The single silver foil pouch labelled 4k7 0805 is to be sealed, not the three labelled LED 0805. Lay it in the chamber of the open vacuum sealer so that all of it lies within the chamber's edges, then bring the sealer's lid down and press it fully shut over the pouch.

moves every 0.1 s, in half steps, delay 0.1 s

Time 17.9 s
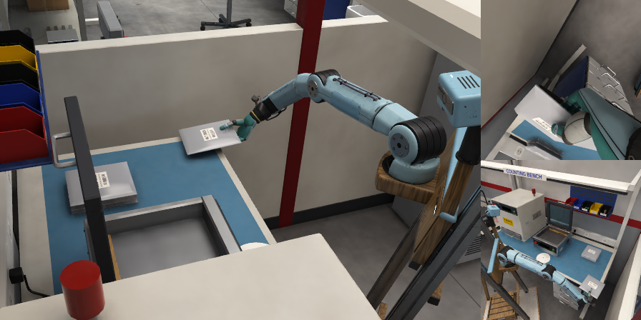C536 R497779690406501465500600500013t516532624i521561625m504561625r487560622l473558610e583695637

R474414381500462500500
R475422373500462500500
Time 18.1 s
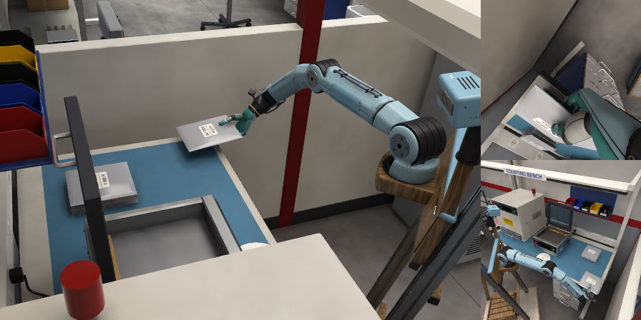C536 R495770681411501454501600500013t516532624i521561625m504561625r487560622l473558610e579681635

R474424371500460500500
R474426368500460500500
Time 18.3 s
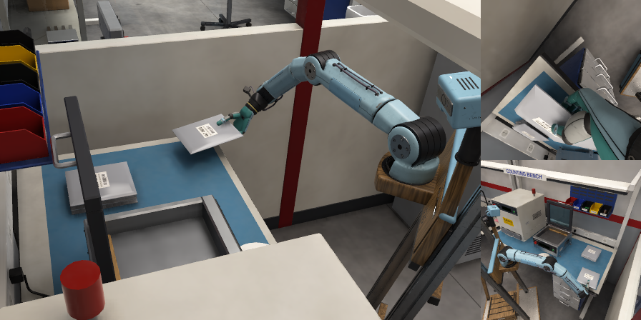C536 R494765674415501448501600500013t516532624i521561625m504561625r487560622l473558610e577677634

R471426368498458501500
R471426368498460501500
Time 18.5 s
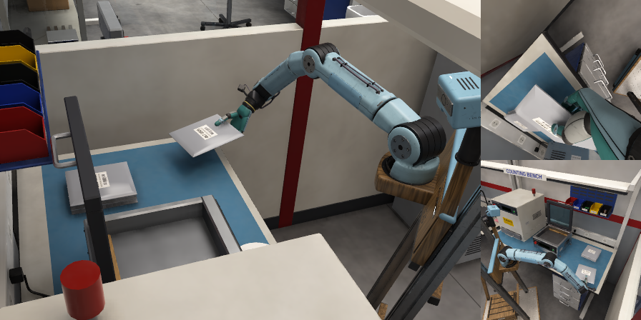C536 R492758661422501437501600500013t516532624i521561625m504561625r487560622l473558610e574666629

R471426368500460500500
R471426368500460500500
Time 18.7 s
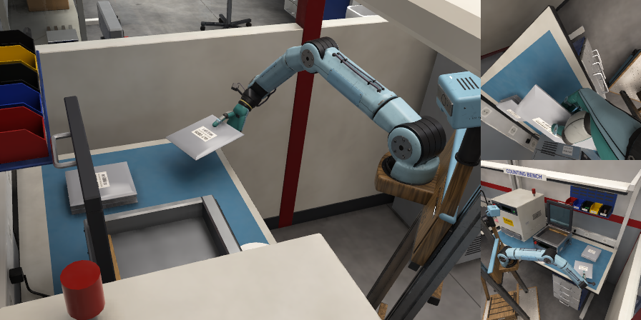C536 R490754653427501431501600500013t516532624i521561625m504561625r487560622l473558610e572664627

R473426370500460500500
R471428368500460500500
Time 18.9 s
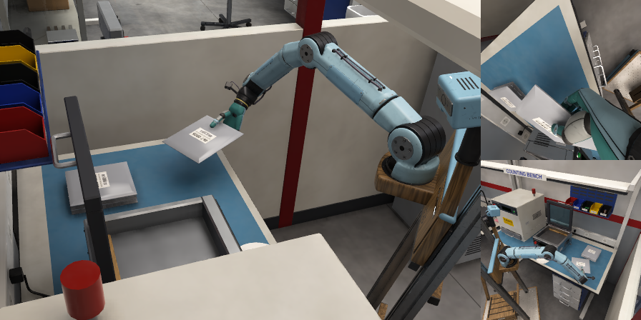C536 R488749643435501424501600501013t516532624i521561625m504561625r487560622l473558610e570658623

R471430368500460500500t499513496l500499500
R472434365500462500500e463448435
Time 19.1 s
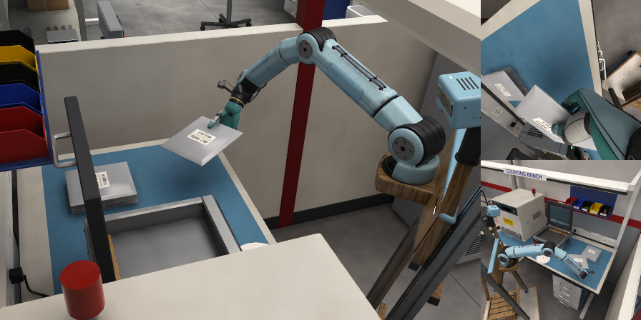C536 R487743633443502418502600501013t516532624i521561625m504561625r487560622l473558610e567653619

R472438362500462500500
R471444361501464502500
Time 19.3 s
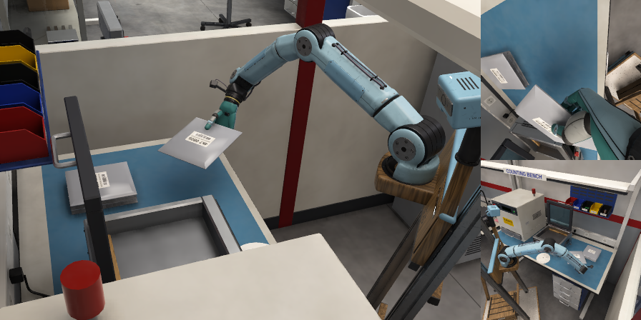C536 R484737619455502411502600501013t515532624i521561625m504561625r487560622l473557610e563647611

R471450358501464502500
R470458356500466500500
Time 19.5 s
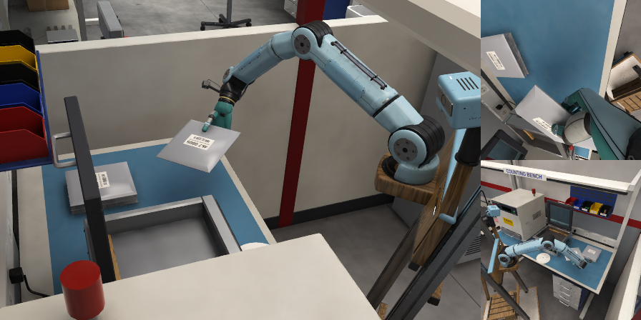C536 R483734611461502408501600502013t515532624i521561625m504561625r487560622l473557610e562645609

R470466354500468500500
R471474351500470500500
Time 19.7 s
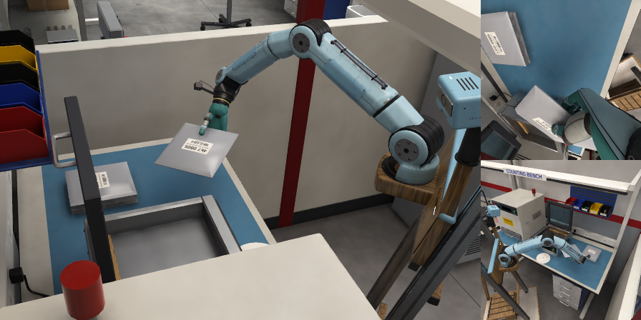C536 R481731600470502405501600502013t515532624i521561625m504560625r487560622l473557610e559642604

R471480351501470502500
R471484351501472502500
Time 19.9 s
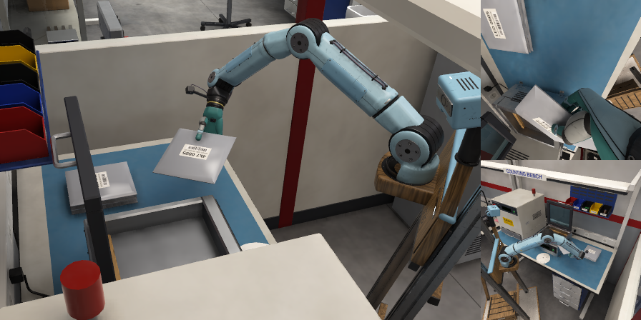C536 R478728589478502402501600502013t515532624i521561625m504560625r487560622l473557610e557640599

R471490351500472500500
R469492349500474500500
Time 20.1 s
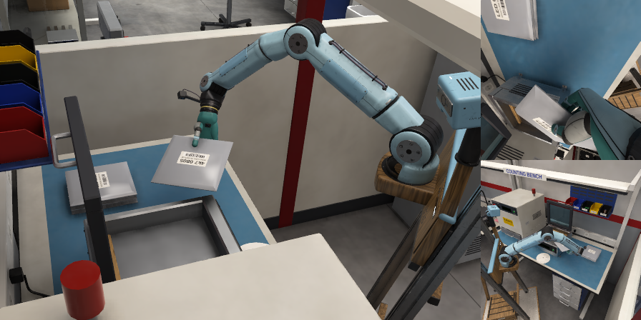C536 R476727574488503401500600503013t515532624i521561625m504560625r487560622l473557610e553639591

R469494349500474500500
R471494348503474500500
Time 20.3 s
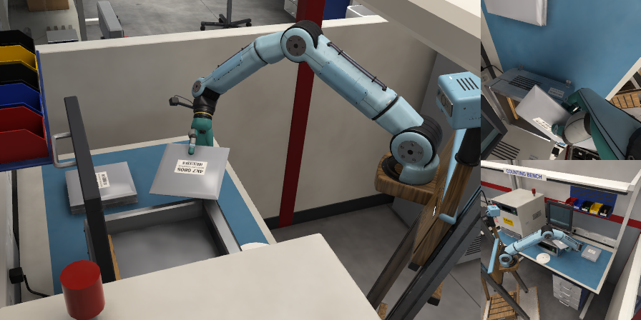C536 R474727563495503400500600503013t515532624i521561625m504560625r487560622l473557610e550639586

R472496350503474500500e458510419
R472494350503474500500t499513496r501497499
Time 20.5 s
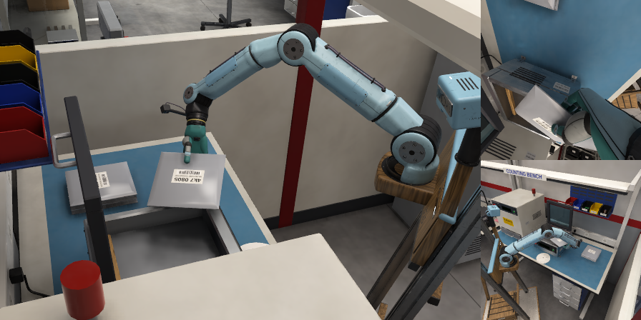C536 R472727554500503400500600503013t515532624i521561625m504560625r487560622l473557610e548639583

R471496348500474500500
R469494349500474500500
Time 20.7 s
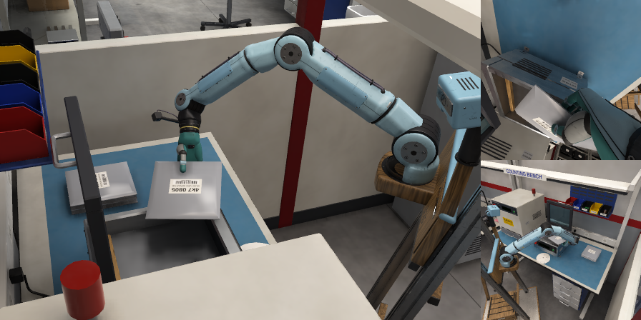C536 R470727539509505401500600505013t515532624i521561625m504560625r488559622l473557610e543641573

R469494349501474502500
R471494348501474502500
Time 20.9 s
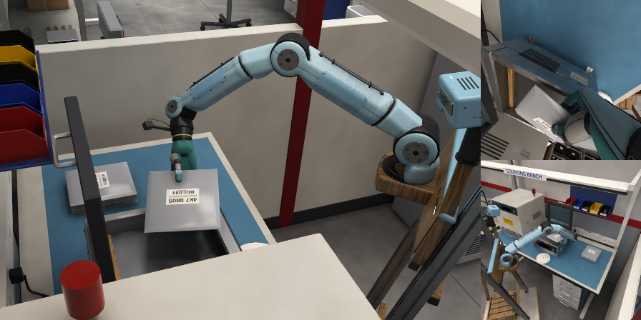C536 R467726528516505401499600505013t515532624i521561625m504560625r488559622l473557610e540643567

R472494350501474502500
R473496351502474499500
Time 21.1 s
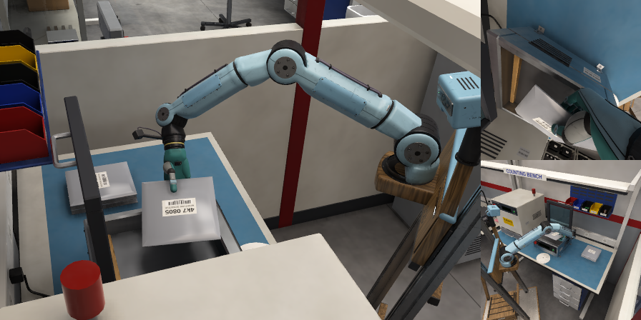C536 R465726516523506403499600505013t515532624i521561625m504560625r488559622l473557610e538647560

R474494361500476500500
R477496376500480500500
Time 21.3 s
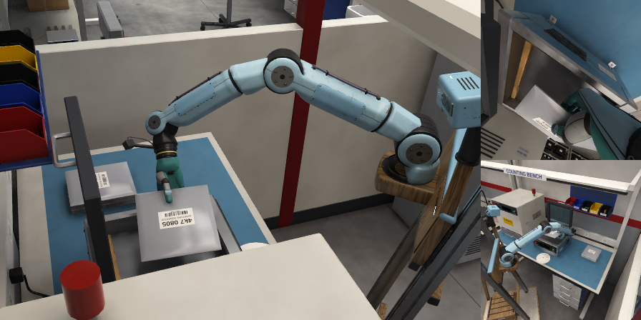C536 R464726507529506404498600506013t515532624i521561625m504560625r488559622l473557610e536649557

R487496414500486500500
R495496454
